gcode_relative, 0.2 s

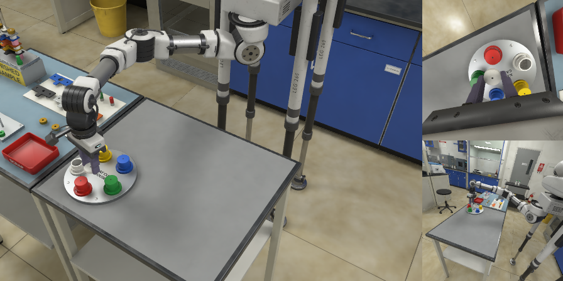R 864 -147 91, 6 -1 -100, -19 -98 0, 35. Base. Camera 1393 579 972, -62 -39 -69, -53 85 0

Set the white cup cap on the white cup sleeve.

G91 G1 X-9.6 Y-43.9 Z0.1 A-0.2 B0.4 C0.0 S32.2
